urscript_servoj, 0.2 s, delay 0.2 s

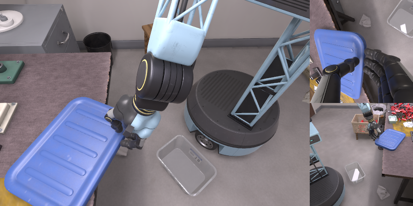R joints -80 60 14 88 120 -37 117, 158 783 728, 34 16 -92, -87 -31 -38, 11, tips 0 -18 174, 30 16 178, 0 17 179, -30 16 179. Torso joints 487. Camera -74 924 1220, 38 -46 -80, -75 -66 2
servoj([-1.4014, 1.0479, 0.2450, 1.5343, 2.0937, -0.6484, 2.0406])
rq_move(237)
set_thumb([0.000, -0.018, 0.174])
set_index([0.030, 0.016, 0.178])
set_middle([0.000, 0.017, 0.179])
set_ring([-0.030, 0.016, 0.179])
set_torso([0.487])

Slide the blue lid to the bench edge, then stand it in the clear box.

servoj([-1.6344, 1.0011, -0.0407, 1.7239, 1.7170, -0.4291, 2.4873])
rq_move(173)
set_thumb([0.000, -0.040, 0.176])
set_index([0.030, 0.034, 0.178])
set_middle([0.000, 0.035, 0.178])
set_ring([-0.030, 0.035, 0.179])
set_torso([0.486])
